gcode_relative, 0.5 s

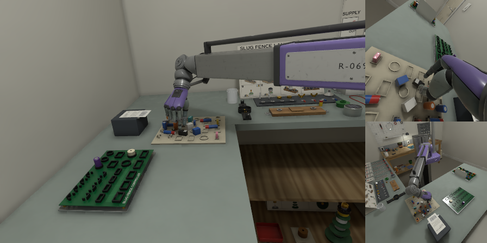R 694 -272 50, 0 -1 -100, 8 100 -1, 7, tips 15 29 122, 15 66 123, 6 36 87, -9 31 78, -18 32 70. Base. Camera 380 432 376, 37 -85 -38, -93 -36 -10

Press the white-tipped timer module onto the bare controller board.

G91 G1 X0.2 Y-0.3 Z-19.7 A0.0 B0.0 C-0.3 S0.0
M100 (thumb) 0.1 4.9 0.0
M100 (index) 0.3 -4.6 -0.5
